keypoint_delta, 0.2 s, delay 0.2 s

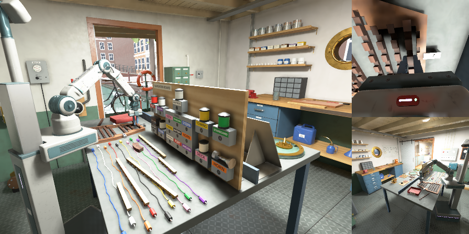R -356 443 1501, 0 100 -1, 86 1 52, 15. Base. Camera 1348, -1 25 97, 100 2 0

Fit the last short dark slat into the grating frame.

R501508498513499508488499492 B500500500
